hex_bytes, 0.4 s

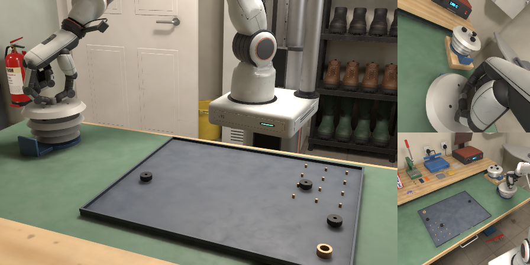R -387 331 1052, -2 100 -2, -83 -2 -56, 2, tips 24 49 154, 26 81 157, 9 64 90, -14 60 80, -31 59 72. Base. Camera 1263, 0 36 93, 100 0 0

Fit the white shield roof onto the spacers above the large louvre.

7FC7FC86F800800800FFF800800800800800800800800800800800800800800800800800800
